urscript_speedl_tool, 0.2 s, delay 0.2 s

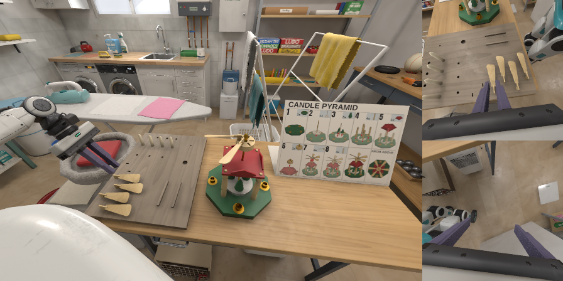R 471 378 -194, 0 100 0, 86 0 -51, 128. L -357 428 374, 48 87 -6, -12 0 -99, 17. Base. Head 31 39. Camera 511, 0 63 78, 100 0 0

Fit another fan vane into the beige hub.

speedl(in_tool([0.000, 0.000, 0.000, 0.00, 0.00, 0.00]), a=5) # right
rq_move(0) # right
speedl(in_tool([0.000, 0.000, 0.000, -0.02, 0.00, 0.01]), a=5) # left
rq_move(221) # left
set_base([0.000, 0.000, 0.00])
set_head([0.00, 0.00])
